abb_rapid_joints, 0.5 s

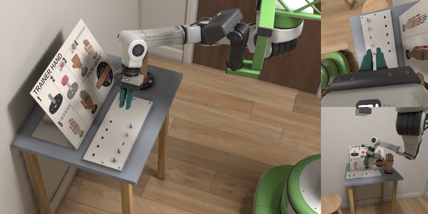R joints 52 54 -79 95 -106 84 -47, 806 88 154, 6 44 -90, 99 -13 0, 14. Torso joints 459. Base. Camera 461 1322 1641, 11 -64 -76, -98 -20 3
MoveAbsJ [52.4,54.2,-78.8,94.5,-106.3,83.7,-47.0], vmax, fine, tool0;
g_MoveTo 14.4;
Set_torso [458.6];
Set_base [0.0,0.0,0.0];

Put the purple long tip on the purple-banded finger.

MoveAbsJ [45.6,44.4,-80.9,87.6,-109.3,70.3,-49.9], vmax, fine, tool0;
